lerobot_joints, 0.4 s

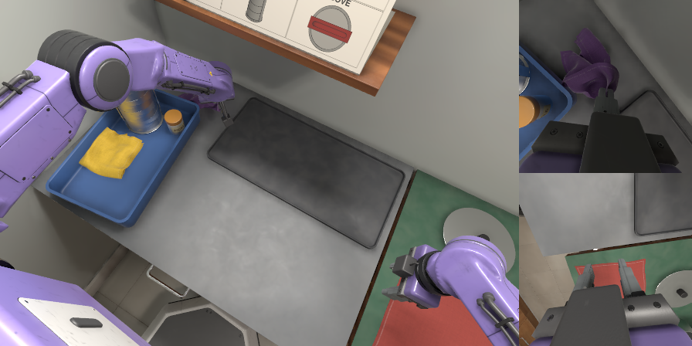R joints 98 67 63 111 -67 -80 -30, 455 -288 152, -1 8 -100, 100 9 0, 46. L joints 98 7 7 56 -52 -34 98, 682 343 71, 37 35 -86, 70 -71 1, 2. Torso joints 833. Base. Camera 219 -79 798, 40 22 -89, 55 -84 4
{"right_j1.pos": 98.0, "right_j2.pos": 66.8, "right_j3.pos": 62.8, "right_j4.pos": 110.6, "right_j5.pos": -67.5, "right_j6.pos": -79.5, "right_j7.pos": -30.3, "right_grip.pos": 49, "left_j1.pos": 97.9, "left_j2.pos": 6.6, "left_j3.pos": 6.9, "left_j4.pos": 56.4, "left_j5.pos": -52.5, "left_j6.pos": -34.1, "left_j7.pos": 98.0, "left_grip.pos": 2, "t1.pos": 833.3, "forward.pos": 0.0, "left.pos": 0.0, "turn_left.pos": 0.0}

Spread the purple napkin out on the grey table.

{"right_j1.pos": 98.0, "right_j2.pos": 66.8, "right_j3.pos": 62.8, "right_j4.pos": 110.7, "right_j5.pos": -67.5, "right_j6.pos": -79.5, "right_j7.pos": -30.3, "right_grip.pos": 49, "left_j1.pos": 109.6, "left_j2.pos": -1.1, "left_j3.pos": 2.5, "left_j4.pos": 76.3, "left_j5.pos": -55.9, "left_j6.pos": -27.6, "left_j7.pos": 106.9, "left_grip.pos": 0, "t1.pos": 833.3, "forward.pos": 0.0, "left.pos": 0.0, "turn_left.pos": 0.0}
